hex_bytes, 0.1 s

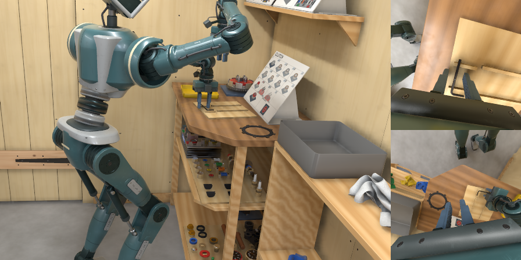R 127 260 1542, 0 100 -1, -69 0 72, 20. L 78 524 1735, 0 100 0, 95 0 30, 34. Base. Camera 1388, 3 35 94, 100 -7 0

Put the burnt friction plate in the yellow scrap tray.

800800800800800800D168007FF7A5800800800A8D800800800
